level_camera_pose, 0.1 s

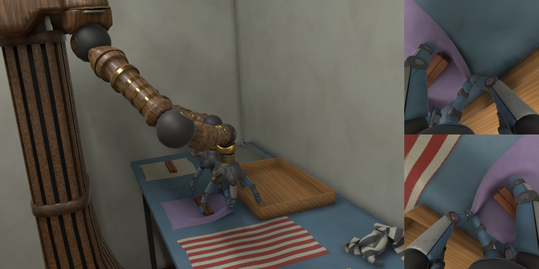R 54 689 1478, 0 100 0, -25 0 97, 0, tips 0 -8 180, 115 0 177, 0 10 180, -115 0 177. L 9 688 1640, 0 100 0, -25 0 97, 0, tips 0 9 180, 116 0 177, 0 -9 181, -116 0 177. Base. Camera 725, -2 26 97, 100 8 0
R513672619500600500475500597000t500500500i500500500m500500500r500500500 L502672660500600500475500597000t500500500i500500500m500500500r500500500 B500500500

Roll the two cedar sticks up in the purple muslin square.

R513671620500600500475500597000t500524485i501500500m500468477 L502671660500600500475500597000t500476484m500533476
